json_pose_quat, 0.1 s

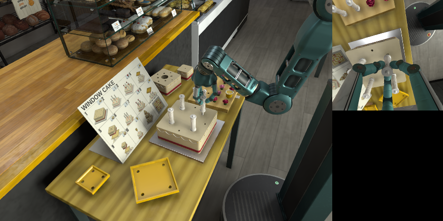R 385 -129 152, 0 -1 -100, -34 94 -1, 14, tips 0 -16 152, 13 7 152, -13 8 152. Base. Camera 442 666 782, 10 -75 -65, -100 -7 -7
{"arm": {"position": [0.385, -0.129, 0.152], "rotation": [0.002, 0.172, -0.985, 0.005], "gripper": 0.014, "thumb": [0.000, -0.016, 0.152], "index": [0.013, 0.007, 0.152], "middle": [-0.013, 0.008, 0.152]}, "base": [0.000, 0.000, 0.000]}

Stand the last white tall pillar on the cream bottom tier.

{"arm": {"position": [0.385, -0.129, 0.139], "rotation": [0.001, 0.171, -0.985, 0.006], "gripper": 0.000, "thumb": [0.000, -0.007, 0.147], "index": [0.001, -0.001, 0.145], "middle": [-0.002, 0.000, 0.146]}}
